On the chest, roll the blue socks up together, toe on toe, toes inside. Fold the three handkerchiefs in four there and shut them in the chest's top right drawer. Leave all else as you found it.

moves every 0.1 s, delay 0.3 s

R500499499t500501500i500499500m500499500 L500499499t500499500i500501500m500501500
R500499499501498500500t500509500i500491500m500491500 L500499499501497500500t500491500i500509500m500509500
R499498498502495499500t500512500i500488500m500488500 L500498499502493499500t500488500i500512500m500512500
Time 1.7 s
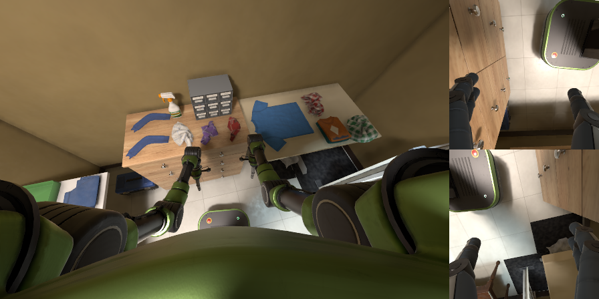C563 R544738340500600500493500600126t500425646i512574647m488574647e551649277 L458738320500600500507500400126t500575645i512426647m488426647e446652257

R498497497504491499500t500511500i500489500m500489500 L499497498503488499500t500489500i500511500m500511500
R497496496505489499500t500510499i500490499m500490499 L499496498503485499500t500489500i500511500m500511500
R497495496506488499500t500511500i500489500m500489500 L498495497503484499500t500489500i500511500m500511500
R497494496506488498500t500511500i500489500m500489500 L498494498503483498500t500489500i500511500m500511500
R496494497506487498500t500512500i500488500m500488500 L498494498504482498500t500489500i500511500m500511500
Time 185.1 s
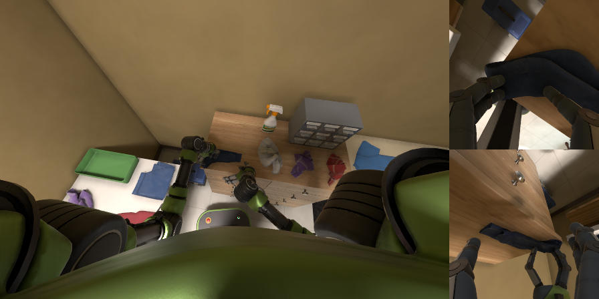C563 R515693315468585542424503435126t500425645i512574646m488574647e583645222 L477703338495600498591505540057t500538645i512464647m488464646e445654248

hold
hold
hold
hold
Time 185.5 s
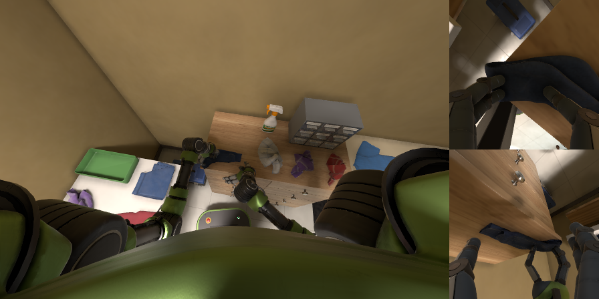C563 R515693315468585542424503435126t500425645i512574646m488574647e583645222 L477705338495600497588506548057t500538645i512464647m488464646e445654247

L500500499
L500501499
L500502499
L500503499
L499504499
L499504499
L499504499m500499500
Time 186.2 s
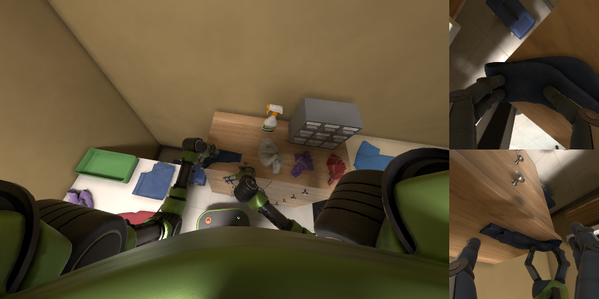C563 R515693315468585542424503435126t500425645i512574646m488574647e583645222 L477706338495600497587506548057t500538645i512464647m488464646e445654247

L500504499
L500505499
L500499499
hold
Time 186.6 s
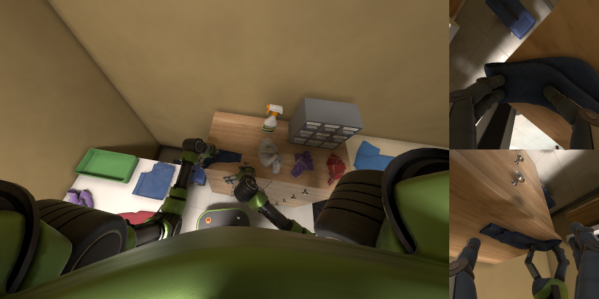C563 R515693315468585542424503435126t500425645i512574646m488574647e583645222 L477707339495600497587506548057t500538645i512463647m488464646e445654247

Lm500500501
hold
Li500501500m500501501
Lm500501500
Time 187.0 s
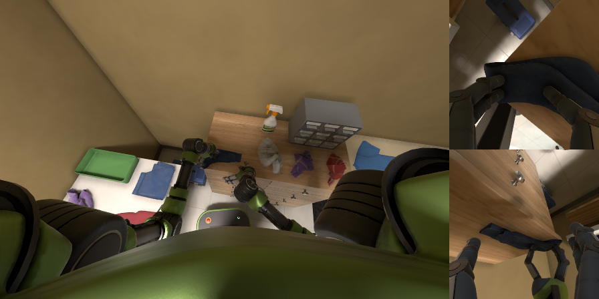C563 R515693315468585542424503435126t500425645i512574646m488574647e583645222 L477707339495600497587506548057t500537645i512463647m488463646e445654248

hold
L500502499
Lt500500501
L500502499
L499502499
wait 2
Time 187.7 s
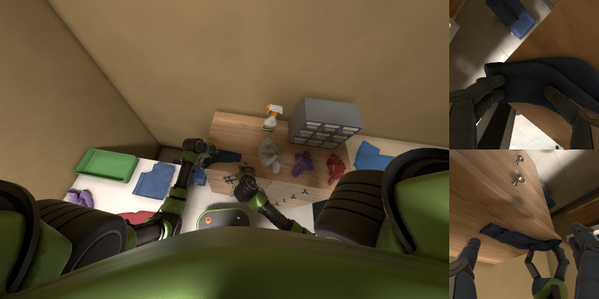C563 R515693315468585542424503435126t500425645i512574646m488574647e583645222 L477707339495600497587506548057t500537646i512464647m488464647e445654248

hold
Lt500494500i500505500m500505500
L500503499
Lt500494499i500505500m500505500
Lt500494499i500505500m500505500
L500502499499499501500t500494500i500505500m500505500
Li500505500m500505500
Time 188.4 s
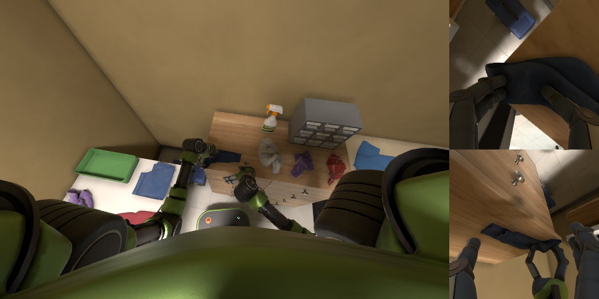C563 R515693315468585542424503435126t500425645i512574646m488574647e583645222 L477707339495600497587505548051t500534646i512466647m488466647e445654248

L500502499t500495500i500505500m500505500
Lt500495500i500505500m500505500
L500503499500500501500t500495500i500505500m500505500
Lt500495500i500505500m500505500
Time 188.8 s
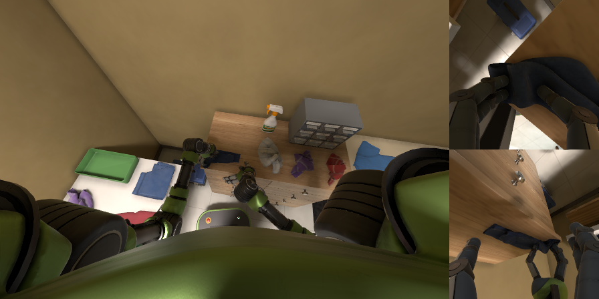C563 R516693315468585542424503435126t500425645i512574646m488574647e583645222 L477707339494600497587507549041t500528646i512470647m488470647e445654248

L500503499499500501500t500495500i500505500m500505500
L500502499499500501500t500495500i500505500m500505500
Lt500495500i500505500m500505500
L500503499499500501500t500495500i500505500m500505500
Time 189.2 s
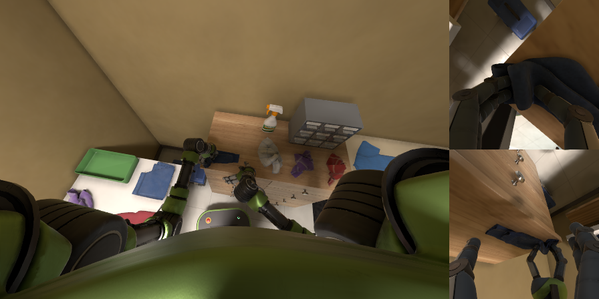C563 R515693315468585542424503435126t500425645i512574646m488574647e583645222 L477707339493600497587507549031t500522646i512474647m488474647e445654248

L500503499499500502500t500495500i500505500m500505500
Lt500495500i500505500m500505500
L500503499499500502500t500495500i500505500m500505500
Lt500495500i500505500m500506500
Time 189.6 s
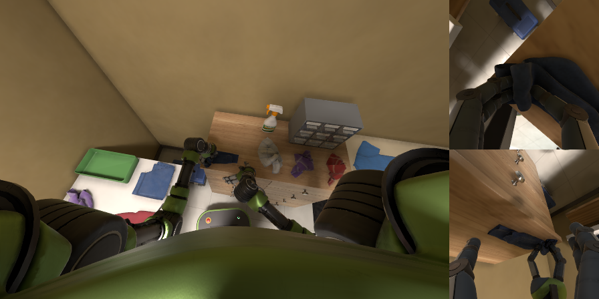C563 R515693315468585542424503435126t500425645i512574646m488574647e583645222 L477707339492600496587509549022t500517646i512478647m488478647e445654249

L500502499499500501500t500495500i500506500m500506500
L500502499499500501500t500495500i500506500m500506500
Lt500494500i500506500m500506500
Lt500494499i500507499m500507499
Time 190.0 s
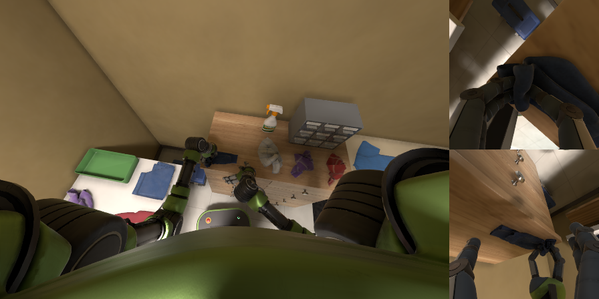C563 R515693315468585542424503435126t500425645i512574646m488574647e583645222 L477707339490599495587511549013t500511646i512481647m488482647e445654250

Lt500497499i500503499m500503499
Lt500490495i500510496m500510496
Lt500483491i500515494m500516494
Lt500478487i500520492m500520492
Lt500479488
Li500518493
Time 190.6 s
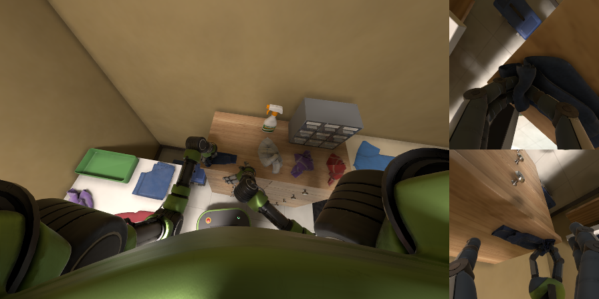C563 R515693315468585542424503435126t500425645i512574646m488574647e583645222 L477707339489599494586513549005t500507646i512485647m488486647e446653250

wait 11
L500498499
L500494499
L501490500
L501487500
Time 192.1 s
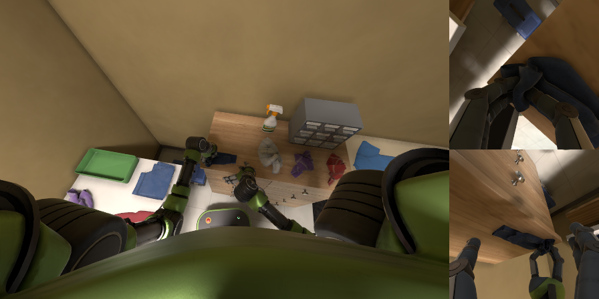C563 R515693315468585542424503435126t500425645i512574646m488574647e583645222 L477707339489599494586513549003t500506645i512486646m488486647e446653250

L502485500
L502485500501500499500
L503484500501500498500
L504485500502501497500
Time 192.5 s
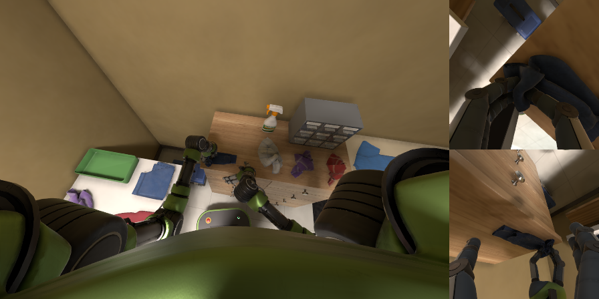C563 R515693315468585542424503435126t500425645i512574646m488574647e583645222 L477704338489599494586512549002t500506645i512487646m488487647e446653250

L505484501502501496500
L506485502502500496500
L506485502502500496500
L507485502502500496500
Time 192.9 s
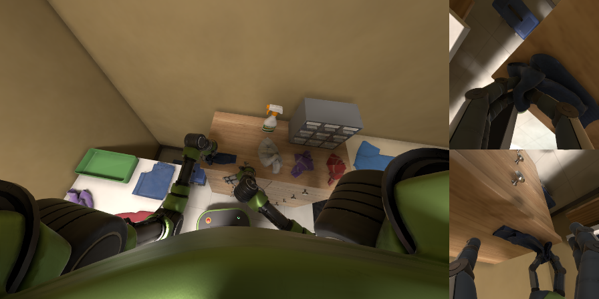C563 R515693315468585542424503435126t500425645i512574646m488574647e583645222 L478699339491600495587510548002t500506645i512487646m488487647e446653250

L508486502502500496500
L508487502502500496500
L508488502502500496500
L508490502502500497500
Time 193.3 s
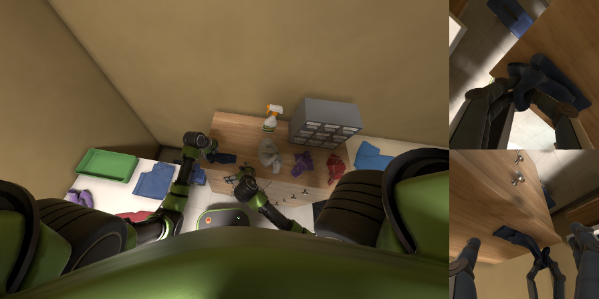C563 R515693315468585542424503435126t500425645i512574646m488574647e583645222 L480695340496600497587505548002t500506645i512487646m488487647e446653250

L506493501
L503496500501500499500
hold
hold
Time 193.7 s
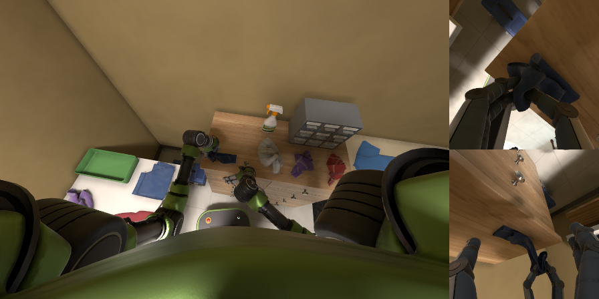C563 R515693315468585542424503435126t500425645i512574646m488574647e583645222 L483692341499600499587501548002t500506645i512487646m488487647e446653251

L500499499
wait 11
L499499499503500495500
L498500499505500491500
L497500498508500487500
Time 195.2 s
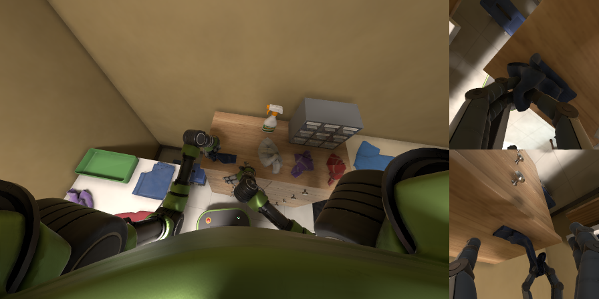C563 R515693315468585542424503435126t500425645i512574646m488574647e583645222 L484691341500600500587500548002t500506645i512487646m488487647e446653251

L497500498509500485500
L497501498509500484500
L497501498510500483500
L497502498510500482500
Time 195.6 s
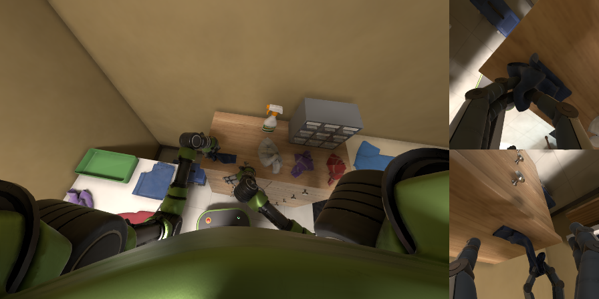C563 R515693315468585542424503435126t500425645i512574646m488574647e583645222 L483691341509599505587490548002t500506645i512487646m488487647e445654248

L497503498511500482500
L496504498511500481500
L496505498511500481500
L495505498511500480500
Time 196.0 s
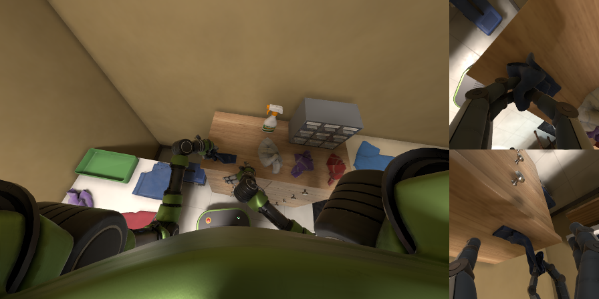C563 R516693315468585542424503435126t500425645i512574646m488574647e583645222 L483691341525596513584472546002t500506645i512487646m488487647e443654240

L496506498511500480500
L496506498511500480500
L496507498511499481500
L496507498511499482500
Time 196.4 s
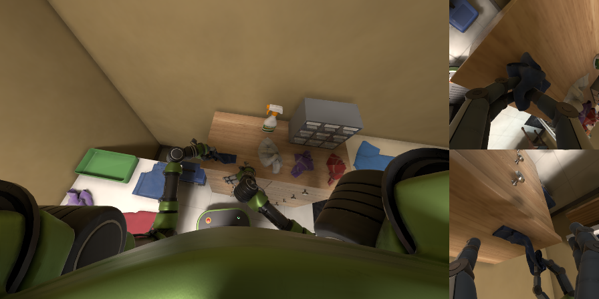C563 R516693315468585542424503435126t500425645i512574646m488574647e583645222 L482693341546585525575447541002t500506645i512487646m488487647e443654234

L496508498510499482500
L496510498509500483500
L496513498509500485500
L495516498508500486500
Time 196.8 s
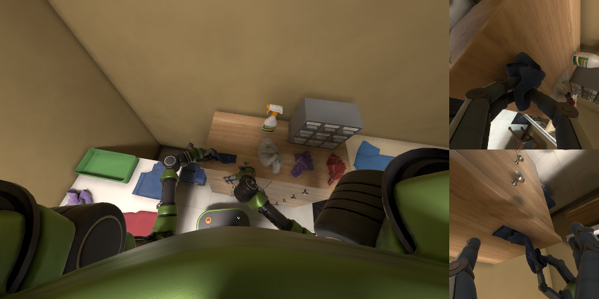C563 R516693315468585542424503435126t500425645i512574646m488574647e583645222 L482695341562570534562429534002t500506645i512488646m488487647e444653231

L496518498507500488500
L496514498
L498508498503500496500
hold
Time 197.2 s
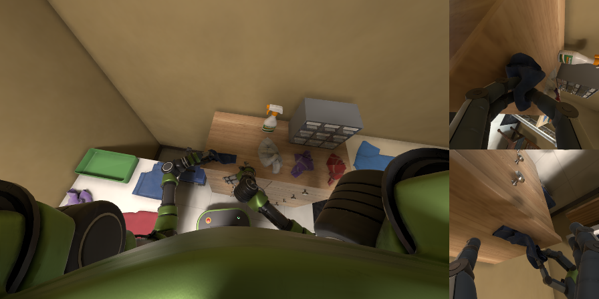C563 R516693315468585542424503435126t500425645i512574646m488574647e583645222 L481699340573555540549417527001t500506645i512488646m488487647e445653233

hold
hold
hold
hold
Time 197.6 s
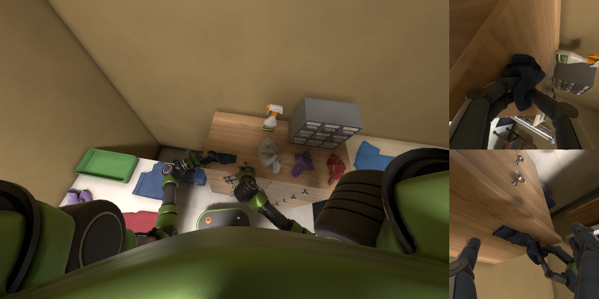C563 R516693315468585542424503435126t500425645i512574646m488574647e583645222 L480701340576550542544413524001t500506645i512488646m488487647e445654235

L498501499499500501500
L497502498
L495503497498500502500
L495503497498500503500
L495503497
L495503497499500503500
L495503497499500503500
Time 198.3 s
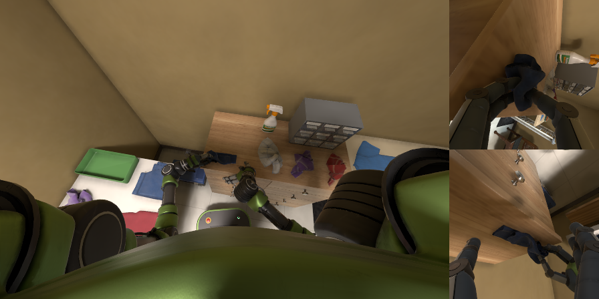C563 R516693315468585542424503435126t500425645i512574646m488574647e583645222 L479702340575551541545414525001t500506645i512488646m488487647e445654235

hold
hold
hold
hold
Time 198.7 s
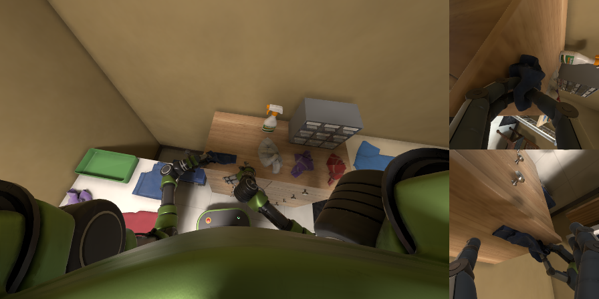C563 R516693315468585542424503435126t500425645i512574646m488574647e583645222 L478703339573554541548416526001t500506645i512488646m488487647e445654234

L499500499
L498500498499500501500
L497501498
L496501498498500502500
L496501497498500503500
L495501497498500503500
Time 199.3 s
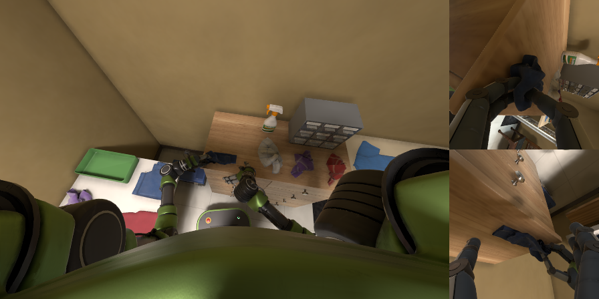C563 R516693315468585542424503435126t500425645i512574646m488574647e583645222 L477703339573556540549417527001t500506645i512488646m488487647e445654234

L495501497499500504500
L495502497498500504500
L495502497498500504500
L495502497497500505500
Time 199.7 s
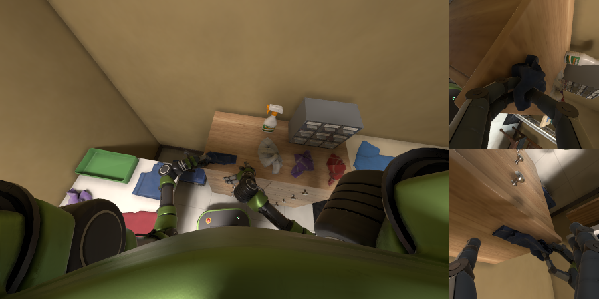C563 R516693315468585542424503435126t500425645i512574646m488574647e583645222 L476704338571559539551419528001t500506645i512488646m488487647e445654233

L495501497497500505500
L495501497497500506500
L496501498497500505500
hold
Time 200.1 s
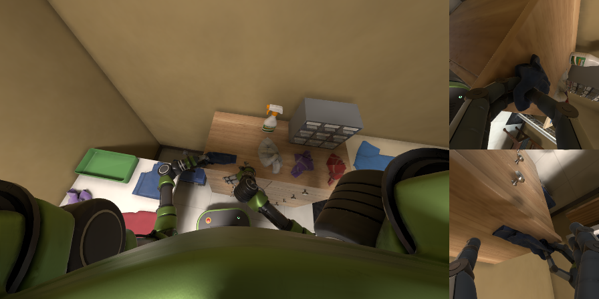C563 R516693315468585542424503435126t500425645i512574646m488574647e583645222 L474705337569562538554422530001t500506645i512488646m488487647e446653233

L498500499
hold
hold
hold
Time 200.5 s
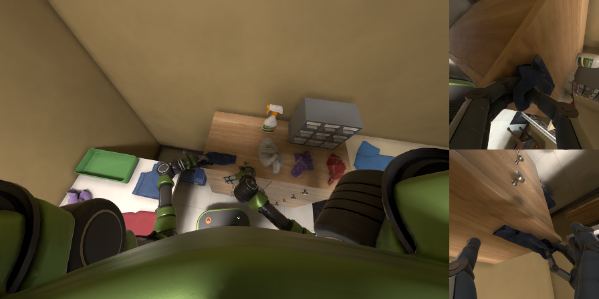C563 R516693315468585542424503435126t500425645i512574646m488574647e583645222 L472705337565568535559426533001t500506645i512488646m488487647e446653232

L498500498496500507500t500480489i500515493m500517492
L496499497493500514500t500492495i500506497m500508496
L496498497490500520500t500514500i500489500m500490499
L498498498488500521500t500530501i500477500m500478500
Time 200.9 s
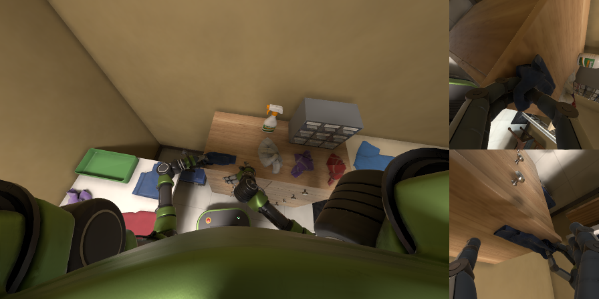C563 R516693315468585542424503435126t500425645i512574646m488574647e583645222 L472705337564568535560427533001t500506645i512488646m488487647e446653232

L499497499488500521500t500532501i500476500m500475500
L500498500489500520500i500483500m500483500
L499500499489500519500t500508499i500486500m500486500
L498501499490499518500t500501500i500489501m500489501
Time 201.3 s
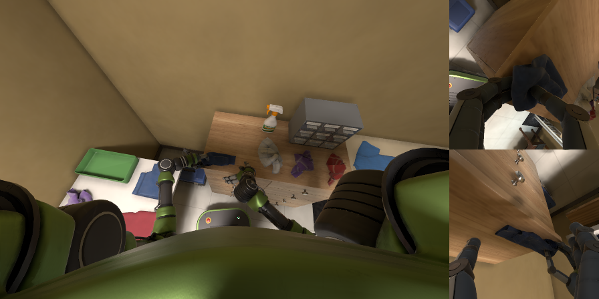C563 R516693315468585542424503435126t500425645i512574646m488574647e583645222 L471705336549583527573444540032t500525646i512476646m488476646e446653230

L497501498491499517500i500490501m500490501
L497501498492500515500
L497501498493500513500i500501500
L497501498493500512500i500504500
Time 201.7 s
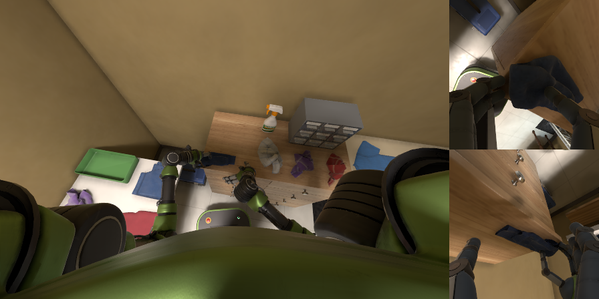C563 R515693315468585542424503435126t500425645i512574646m488574647e583645222 L470705336533593518581463545057t500539645i512464646m488464646e444653232

L497500498494500511500i500505500
L497500498495500510500m500503500
L497499498496500508500m500505500
L497500497496500506500m500505500
